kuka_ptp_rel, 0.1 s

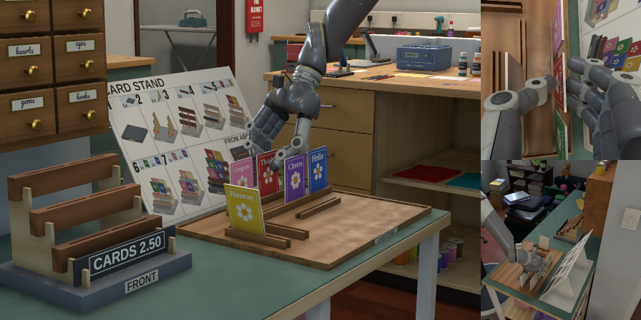R joints 52 49 15 89 11 60 -55, 601 -267 99, 29 47 -84, 92 -38 10, 12, tips 0 -19 176, 30 16 178, 0 16 178, -30 17 178. Torso joints 761. Base. Camera 173 1230 448, 30 -93 -22, -95 -31 0

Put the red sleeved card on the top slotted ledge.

GRIP(7.0)
SET_thumb({thumb_x 0.0, thumb_y 4.1, thumb_z 0.0})
SET_index({index_x 0.0, index_y -3.3, index_z 0.1})
SET_middle({middle_x 0.0, middle_y -3.1, middle_z 0.1})
SET_ring({ring_x 0.0, ring_y -3.3, ring_z 0.1})
